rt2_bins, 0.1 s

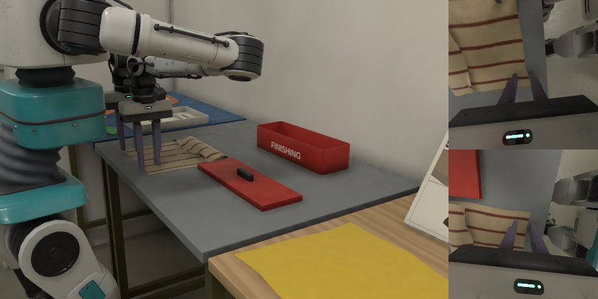R 263 -46 24, 0 0 -100, -98 21 0, 32. L 296 127 24, 0 0 -100, -98 20 1, 32. Base. Camera -275 -1026 408, 60 74 -31, 77 -63 -1

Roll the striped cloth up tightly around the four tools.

0 128 128 125 128 128 128 191 128 128 125 128 128 128 191 128 128 128
